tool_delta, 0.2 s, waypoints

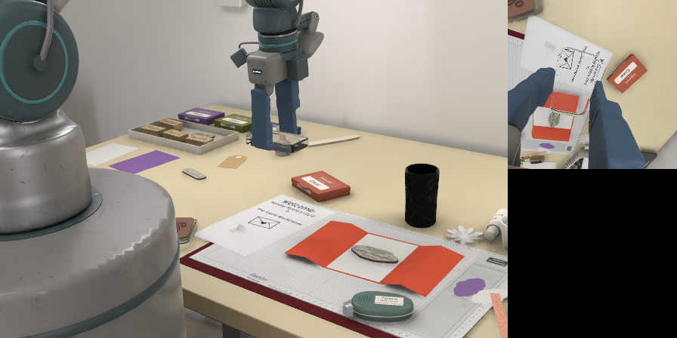R 37 363 1155, 5 100 7, 63 -9 77, 54. Camera 511, -2 35 94, 100 5 0

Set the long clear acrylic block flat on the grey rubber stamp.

R446490500500499500490
